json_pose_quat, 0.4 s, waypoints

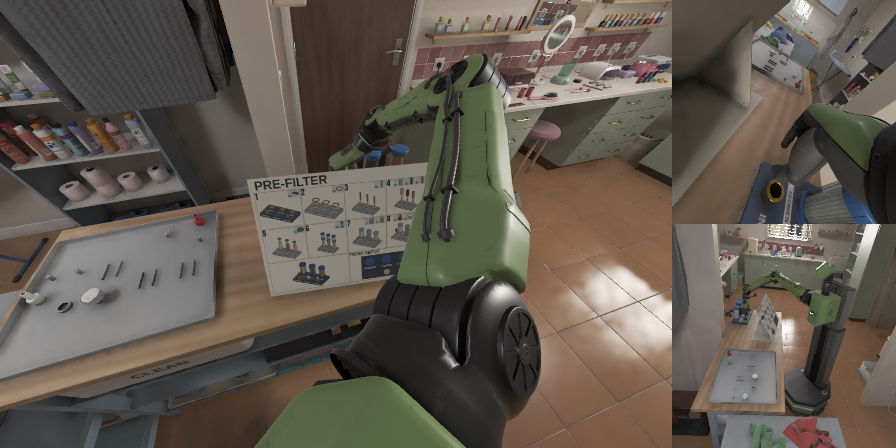R 463 -495 102, -2 9 -100, 65 76 5, 17, tips 15 24 124, 16 69 125, 6 44 74, -10 40 66. Base. Head -49 48. Camera 101 -60 563, 44 -50 -75, -75 -66 0
{"arm": {"position": [0.463, -0.495, 0.102], "rotation": [0.025, -0.345, -0.938, -0.037], "gripper": 0.017, "thumb": [0.015, 0.024, 0.124], "index": [0.016, 0.069, 0.125], "middle": [0.006, 0.044, 0.074], "ring": [-0.010, 0.040, 0.066]}, "base": [0.000, 0.000, 0.000], "head": [-0.850, 0.845]}

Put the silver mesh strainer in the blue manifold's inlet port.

{"arm": {"position": [0.464, -0.493, 0.102], "rotation": [0.025, -0.344, -0.938, -0.036], "index": [0.015, 0.069, 0.125], "middle": [0.006, 0.043, 0.074]}, "base": [0.000, 0.000, 0.165], "head": [-0.849, 0.845]}
